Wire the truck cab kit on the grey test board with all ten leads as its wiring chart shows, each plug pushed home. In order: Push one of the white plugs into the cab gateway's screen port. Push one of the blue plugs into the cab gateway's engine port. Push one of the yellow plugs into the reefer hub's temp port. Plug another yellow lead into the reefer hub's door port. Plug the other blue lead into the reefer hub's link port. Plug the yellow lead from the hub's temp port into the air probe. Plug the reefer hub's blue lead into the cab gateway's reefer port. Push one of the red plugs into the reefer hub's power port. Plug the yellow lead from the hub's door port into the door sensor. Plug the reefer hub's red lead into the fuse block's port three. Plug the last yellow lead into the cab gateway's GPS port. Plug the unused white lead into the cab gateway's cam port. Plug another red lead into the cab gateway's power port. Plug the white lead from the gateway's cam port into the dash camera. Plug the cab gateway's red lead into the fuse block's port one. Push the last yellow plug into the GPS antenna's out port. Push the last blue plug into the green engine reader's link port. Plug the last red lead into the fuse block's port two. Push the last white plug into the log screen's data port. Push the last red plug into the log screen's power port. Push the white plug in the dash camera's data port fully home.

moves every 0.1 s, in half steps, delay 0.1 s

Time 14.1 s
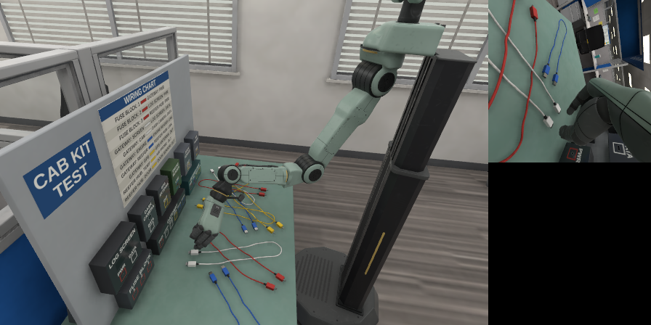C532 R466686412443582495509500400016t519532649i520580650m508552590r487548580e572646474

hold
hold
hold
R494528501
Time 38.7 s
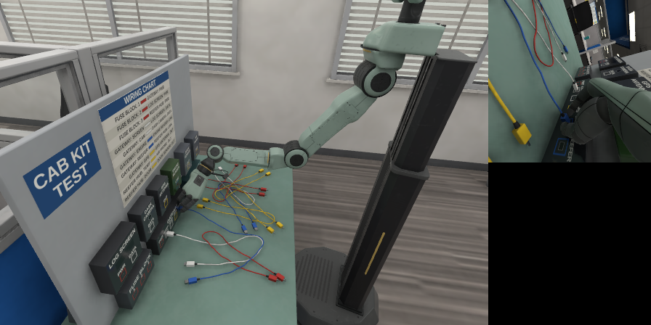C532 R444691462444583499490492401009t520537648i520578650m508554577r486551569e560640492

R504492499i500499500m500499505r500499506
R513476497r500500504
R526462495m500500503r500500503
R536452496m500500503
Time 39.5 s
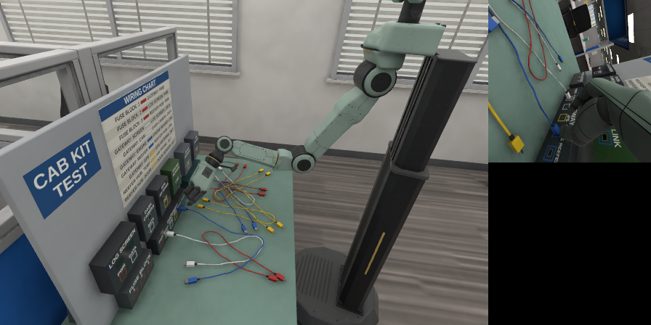C532 R453679461444583499490492401015t519532649i520580650m508553588r486548580e569646491

hold
hold
hold
hold
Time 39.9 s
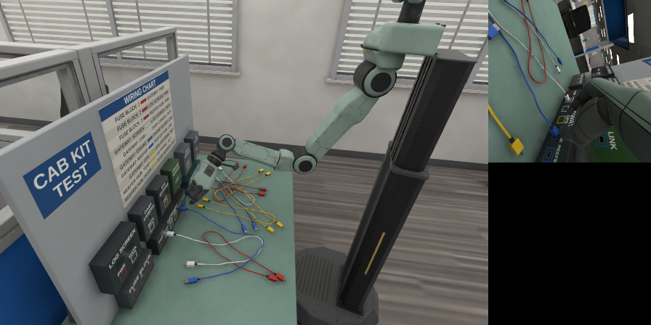C532 R455678461444583499490492401015t520532649i520580650m508552589r486548580e570646491

R542498495t500499500i500501500
R581500493
R593504504502504500500
R587506523504508501500
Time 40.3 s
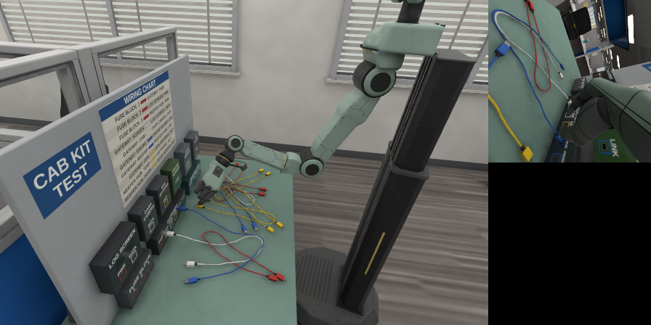C532 R463678460444583499490492401016t519532649i520581650m508552589r486548580e578650491

R567512549504514499500
R544514569506520499500
R517518580506522499500
R495520579506520499500
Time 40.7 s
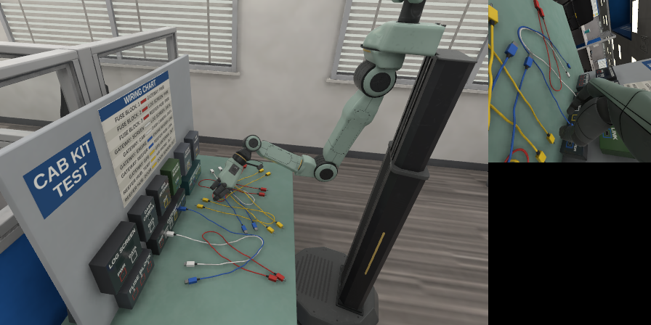C532 R479680472444582509478496403016t519531649i520581650m508552590r486548580e595656492

R476520562506516499500
R462520545506512499500
R458518526
R463514512
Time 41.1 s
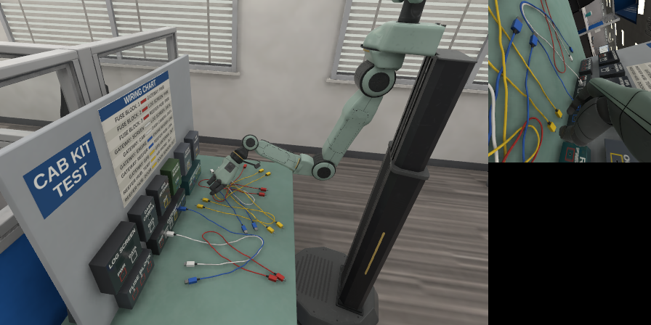C532 R473685485446582518467499405016t519531649i520581650m508552590r486548580e594656494

R478506505
hold
hold
hold
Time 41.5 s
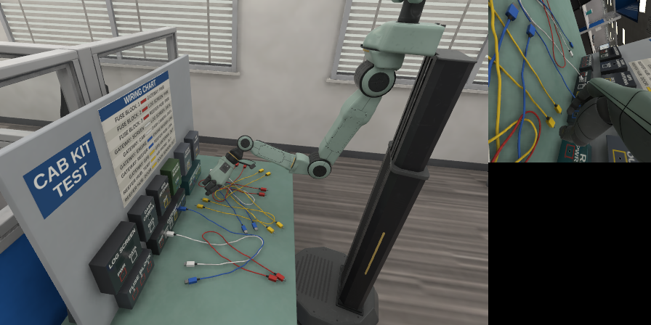C532 R469686486446582519467500406016t519531649i520581650m508552590r486548580e589654495

hold
hold
R483528502
R471554504
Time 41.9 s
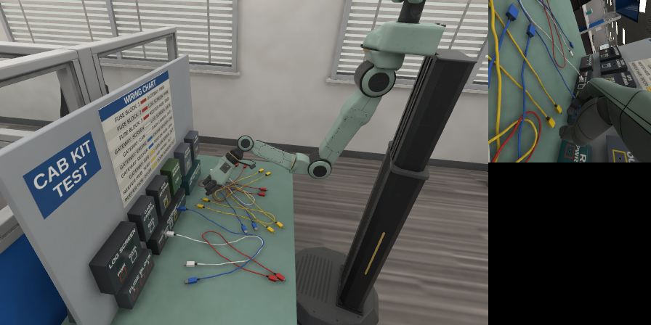C532 R469687486446582519467500406016t519531649i520581650m508552590r486548580e589654495

R477556503
R489548502
R498536500
R502524498
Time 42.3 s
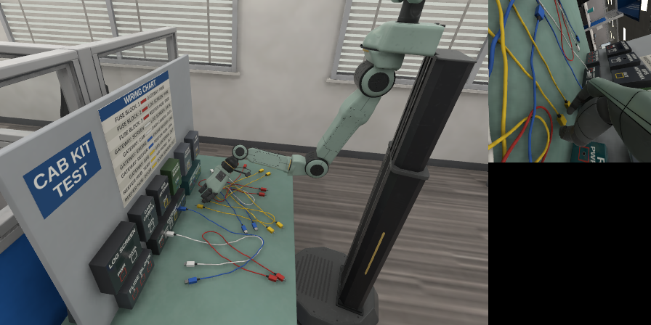C532 R464699487446582519467500406016t519531649i520581650m508552590r486548580e586653495

R502514500
hold
hold
Rt500504500i500497500
Rt500505500i500496500
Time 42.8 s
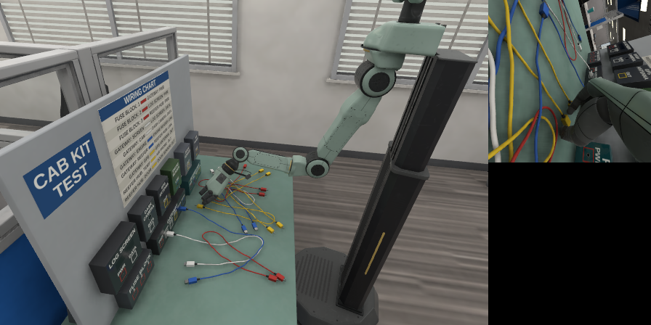C532 R464700487445582519467500406016t519531649i520581650m508552590r486548580e587653495

hold
Rt501504500i501495500
Rt501504500i501494500
hold
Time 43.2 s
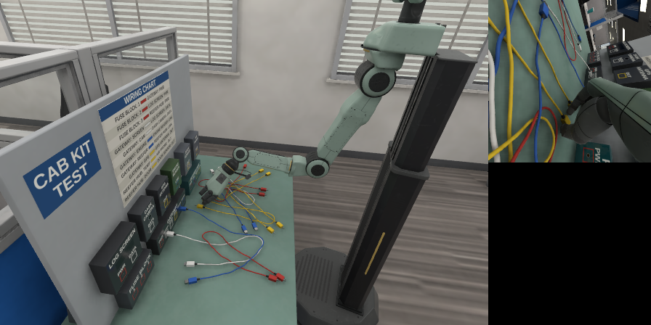C532 R464700486445582518467499405011t519536649i520580650m508552590r486548580e587653495

R500506502t500504500i501493500
Rt500504500i501492499
Rt500504500i501491499
Rt500504500i501490499
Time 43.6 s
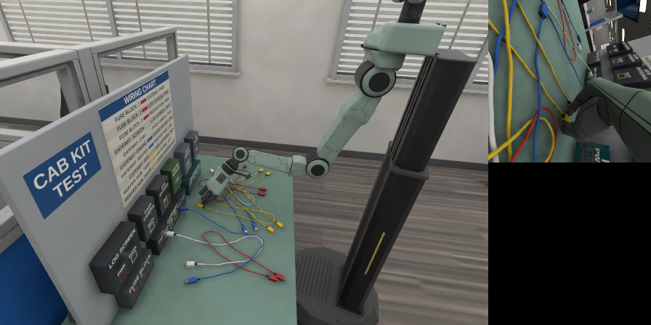C532 R464700486445582518467499405004t520541649i520576651m508552590r486548580e587653495

Rt500500499i501495499
Rt501514495i503483494m500500498r500500498
Rt503528489i506469487m500499496r500500496
Rt505537483i508461481
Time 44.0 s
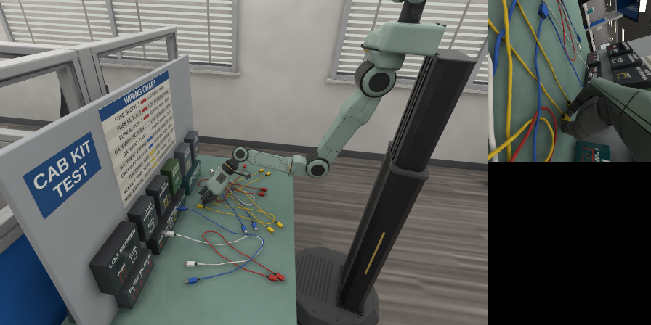C532 R464700486445582518467499405001t520542648i521573651m508553589r486548579e587653495

Rm500500496r500500496
Rm500500496r500500497
Ri508461481m500500496r500500497
Rm500500496r500501497
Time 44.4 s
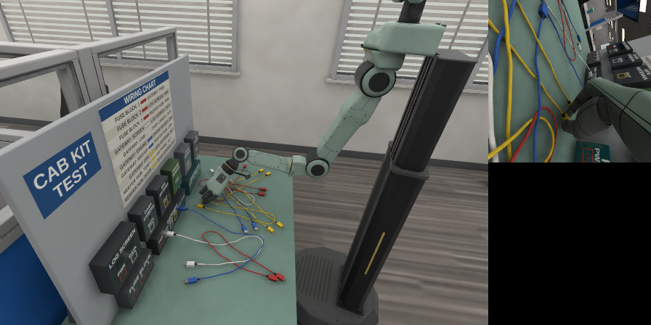C532 R464700486445582518467499406000t519545648i521572651m508552584r486548574e587653495

hold
R502498502m500500496r500501497
R503480503
R509458504t505532486i507464483m500500497r500501497
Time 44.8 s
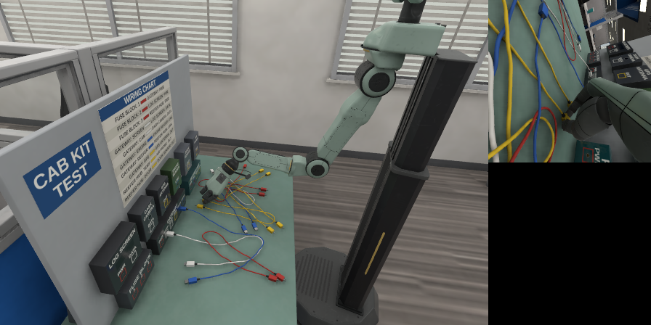C532 R465700487446582518467499406000t519545648i521572651m508552580r486549571e587653495

R521444509500498500500t504525490i506470487m500501497r500501497
R539440519500496500500t503518493i504477491
R557442529500494500500t503521492i505475490m500501498r500502498
R562452542500492498500t503525490i505471488m500501499
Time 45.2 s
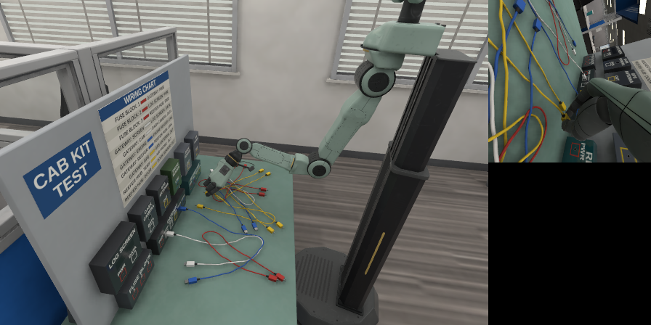C532 R469689489445582518469500405000t520544648i521572651m509553576r486551567e590654495

R556462561500488498500t504529488i505468486m500501500r500501500
R538478578500486498500t505532486i503464483
R513496591500486498500t507535484i502462480
R488508594500486498500t509535484
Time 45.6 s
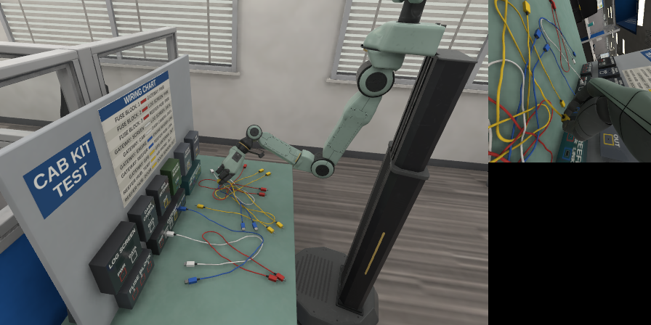C532 R481680501444582513477500403000t517544647i524572651m508554575r486552567e595656499

R468516589500488498500i507462481
R454524568500492498500
R442534539t507533486i506466484
R441536518t507536483i507463481
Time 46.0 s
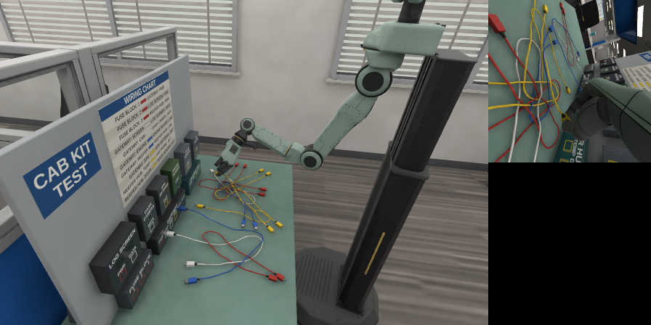C532 R475684520443582507486499401000t519544648i521572650m509554575r486552567e583651509

R447530507502500500500
R454522504
R464514504
R477508503
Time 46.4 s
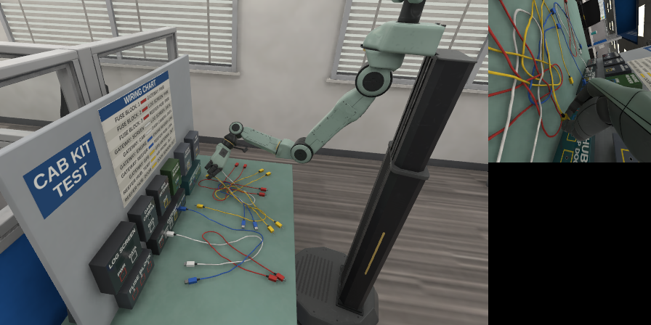C532 R463691522444582508486500401000t520544648i522572651m509554575r486552567e573645513

Rt506533485i506465483
R498500500t506530487i505468485
Rt505523491i503475490m500500499r500500499
Rt504516495i502482494
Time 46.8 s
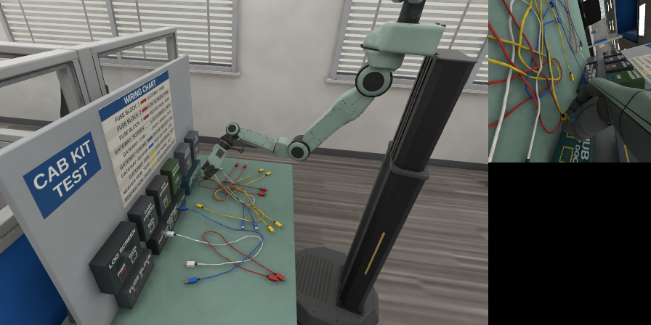C532 R460692523443582508486500401000t520544648i522572651m509554575r486552567e571643513

hold
Rr500500501
hold
hold
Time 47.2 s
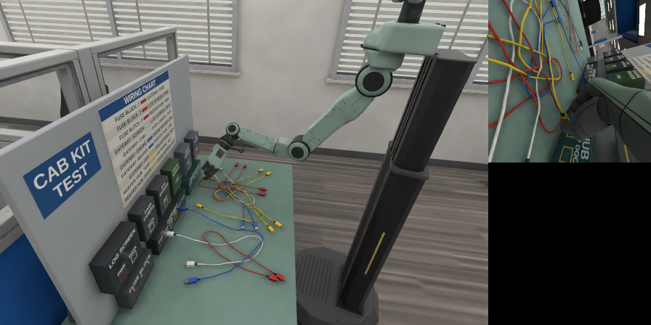C532 R460692523443582508486500401001t522543648i521572651m509554574r486552566e571643513

hold
hold
Rt501517494m500500501
hold
R498498502500498500500
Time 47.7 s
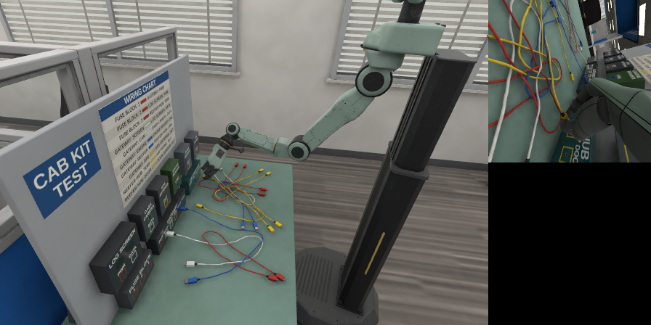C532 R460692523443582508486500401001t522543648i521572651m509554575r486552567e571643513

R487496503500494500500
R481496504500490500500
R483498502
R489498502
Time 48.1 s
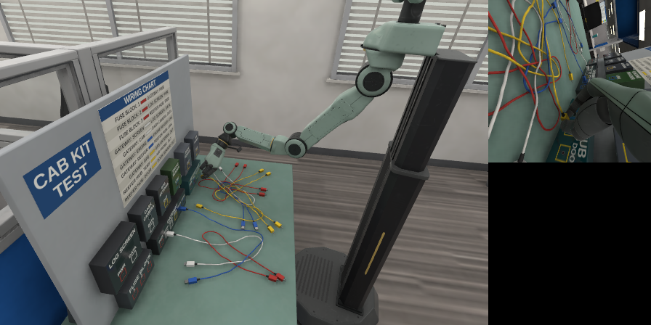C532 R457691523443582505491500400001t522543648i521572651m509554575r486552567e567641515

R489498502
R489498502
R489500502
R489500502
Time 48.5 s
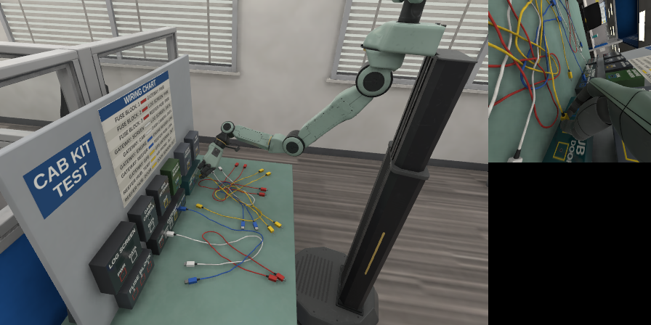C532 R455691524443582505491500400001t522543648i521572651m509554575r486552567e564639516

R492500500t500517494i504480493
Rt499521492i504476491
Rt500525490i505472489
Rt500529488i505469486
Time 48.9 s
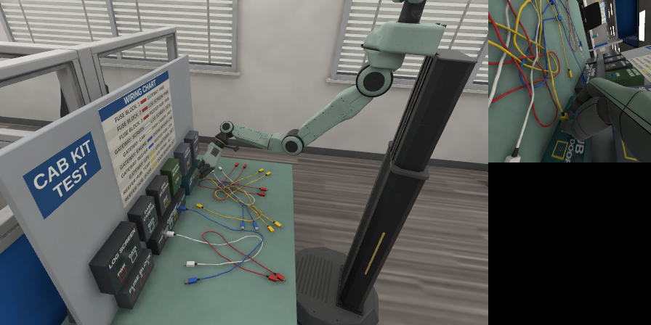C532 R454691524443582505491500400001t522543648i521572651m509554575r486552567e563638516

Rt501532486i507465484
Rt501535483i507462481
Rt501536483
hold
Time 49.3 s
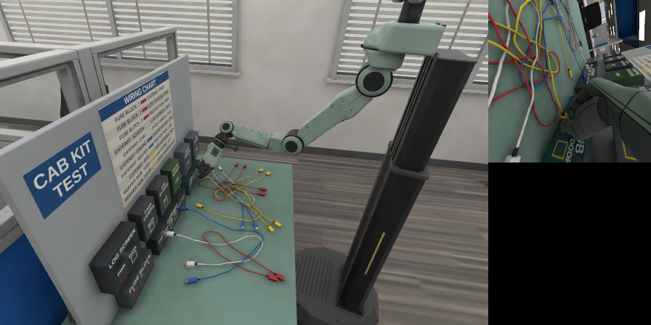C532 R454691524443582505491500400000t522544648i521572651m509554575r486552567e563638516

R496500501500496500500
R492502507500482500500
R488502510500472500500
R486502509500476500500
